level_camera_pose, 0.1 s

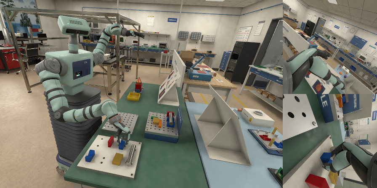R -62 522 524, -8 87 -48, 99 0 -16, 8, tips 13 25 104, 13 54 105, 5 36 60. L -16 15 1155, 70 28 -65, -68 0 -73, 81, tips 13 10 103, 18 -89 104, 3 -89 105. Base. Camera 548, 3 41 91, 100 -7 0
R484630381492587452599500484008t500500500i500500500m500500500 L496504539570528435432500427081t500500500i500500500m500500500 B500500500

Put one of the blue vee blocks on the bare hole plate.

R484630381492587452599500483000t501510497i501491497m500500498
